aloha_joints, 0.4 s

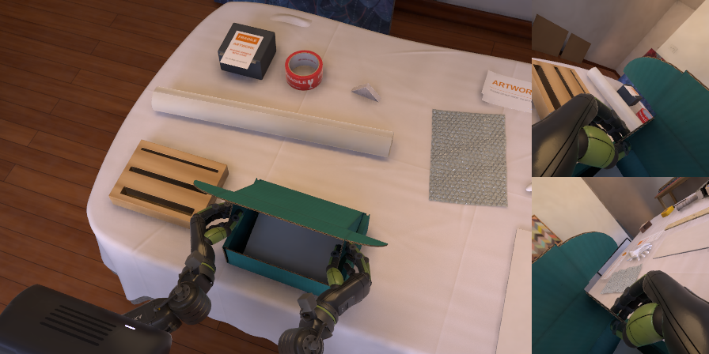R joints -7 9 -19 115 -50 -42 136, 510 -171 153, 89 41 -20, 42 -91 2, 4, tips 13 36 124, 21 55 126, 4 54 127, -13 55 121, -28 49 109. L joints 9 13 -45 108 -56 -63 152, 517 69 155, 87 -45 -19, -46 -89 0, 2, tips 14 -38 124, 21 -55 126, 5 -55 126, -13 -56 121, -27 -50 109. Torso joints 420. Base. Camera -55 -309 1353, 47 24 -85, 36 -93 -7
[0.158, 0.234, -0.789, 1.885, -0.977, -1.095, 2.660, 0.02, 0.014, -0.038, 0.124, 0.021, -0.055, 0.126, 0.005, -0.055, 0.126, -0.013, -0.056, 0.121, -0.027, -0.050, 0.109, -0.116, 0.148, -0.324, 2.009, -0.878, -0.726, 2.379, 0.04, 0.013, 0.036, 0.124, 0.021, 0.055, 0.126, 0.004, 0.054, 0.127, -0.013, 0.055, 0.121, -0.028, 0.049, 0.109, 0.420, 0.000, 0.000, 0.000]

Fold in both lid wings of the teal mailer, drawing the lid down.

[0.162, 0.234, -0.794, 1.877, -0.956, -1.084, 2.650, 0.00, 0.017, -0.046, 0.122, 0.020, -0.045, 0.123, 0.004, -0.050, 0.123, -0.013, -0.056, 0.121, -0.027, -0.049, 0.109, -0.118, 0.188, -0.351, 2.020, -0.855, -0.745, 2.395, 0.03, 0.013, 0.035, 0.124, 0.021, 0.055, 0.126, 0.004, 0.055, 0.127, -0.013, 0.056, 0.121, -0.028, 0.050, 0.109, 0.420, 0.000, 0.000, 0.000]
